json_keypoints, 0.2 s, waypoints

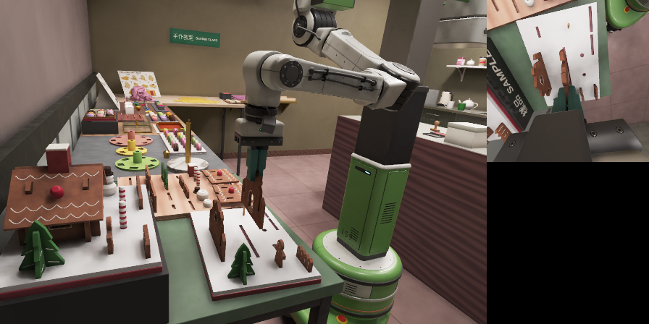R 650 323 173, 0 0 -100, -100 9 0, 7. Base. Camera 927 888 404, -38 -87 -31, -92 38 7
{"arm": {"points": [649.3, 322.9, 292.7, 663.1, 321.4, 172.7, 636.3, 323.8, 172.6]}, "base": [0.0, 0.0, 0.000]}

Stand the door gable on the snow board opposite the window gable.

{"arm": {"points": [649.6, 323.0, 235.1, 664.0, 321.7, 115.2, 636.2, 324.2, 115.1]}, "base": [0.0, -0.3, 0.000]}
